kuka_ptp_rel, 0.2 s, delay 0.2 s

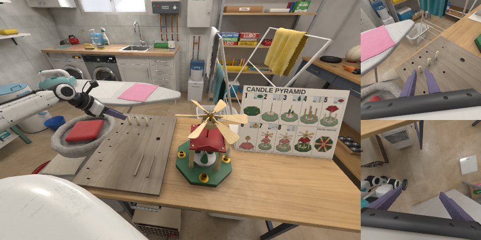R joints 50 124 -57 133 -75 75 -167, 222 -458 133, 0 0 -100, 1 -100 0, 128. L joints 124 106 -125 92 98 -52 -28, 451 590 96, 63 -12 -76, -18 -98 1, 28. Torso joints 391. Base. Head 31 39. Camera 143 45 511, 66 40 -63, 52 -85 0

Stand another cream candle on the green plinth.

L: PTP_REL {A1 -0.01, A2 -0.11, A3 -0.22, A4 -0.19, A5 0.17, A6 0.21, A7 -0.18}
